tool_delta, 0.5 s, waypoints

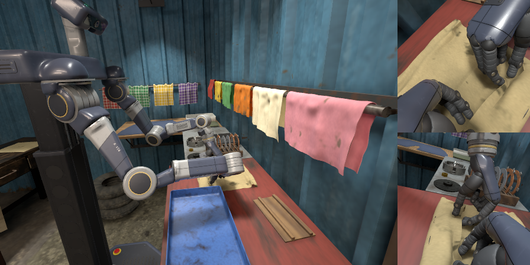R 37 449 748, -36 90 27, 20 -21 96, 1, tips 15 35 123, 16 59 125, 7 43 70, -10 40 63, -21 39 57. L 29 447 851, -40 91 -9, -89 -36 28, 13, tips 15 -33 125, 24 -61 125, 6 -61 125, -10 -40 64, -22 -39 59. Base. Camera 1290, -1 29 96, 100 5 0

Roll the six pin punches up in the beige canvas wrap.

R511505468495485515513t500491501i500508501m499500503r500500503l500500503 L492511465516497512513t500507500i500494500m500494500r500500502l500500501 B500500500
